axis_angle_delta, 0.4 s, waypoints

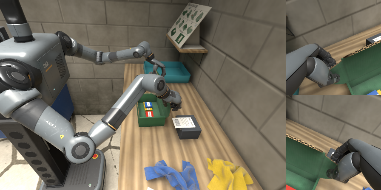R 661 -72 192, 2 31 -95, 100 -1 2, 12, tips 17 31 124, 25 61 125, 6 58 125, -14 64 121. L 661 206 191, 2 -32 -95, -100 0 -2, 12, tips 17 -33 124, 25 -62 125, 6 -60 125, -14 -61 121. Base. Camera 444 -616 662, 11 80 -59, 99 -10 5

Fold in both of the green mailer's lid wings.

right position: 0.0 0.0 -0.1; rotation: 0.42 -0.51 -0.75 0.1; gripper: 0.0; thumb: 0.0 0.8 0.0; index: -0.1 -0.9 0.0; middle: 0.0 -0.3 -0.1; ring: 0.0 -0.7 0.0
left position: 0.0 0.0 0.0; gripper: 0.0; thumb: 0.0 -0.8 0.0; index: -0.1 0.9 0.0; middle: 0.0 0.8 0.0; ring: 0.0 0.8 0.0
base: 0.0 0.0 0.0
